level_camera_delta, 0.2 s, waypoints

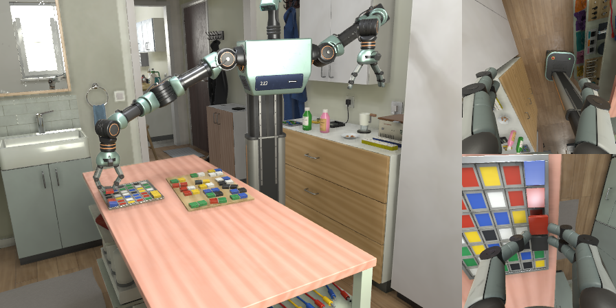R -506 509 1456, -9 99 -5, -89 -10 -45, 25, tips 0 -21 145, 12 21 147, -12 21 147. L 574 171 1693, 0 100 0, -98 0 -22, 126, tips 0 75 145, 12 -74 147, -12 -74 147. Base. Camera 564, -1 26 97, 100 4 0

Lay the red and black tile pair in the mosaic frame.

R501501497500500500485t500508498i500493498m500494498 L501501496500500500500
